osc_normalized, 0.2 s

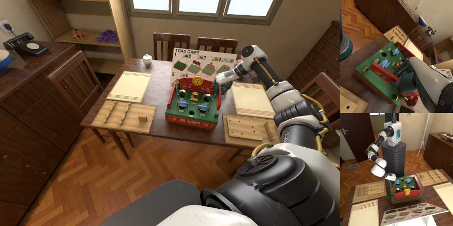R 418 -560 196, 5 -5 -100, 55 83 -1, 7, tips 15 33 125, 21 55 126, 4 54 125, -13 52 121, -27 51 109. Base. Head -30 48. Camera 77 -46 684, 55 -33 -77, -50 -87 1

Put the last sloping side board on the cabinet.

[-0.035, -0.032, -0.064, 0.006, -0.005, 0.010, 1.00, 0.000, 0.000, 0.000, 0.000, 0.000, 0.000, 0.000, 0.000, 0.000, 0.000, 0.000, 0.000, 0.000, 0.000, 0.000, 0.000, 0.000, 0.000, 0.000, 0.000]
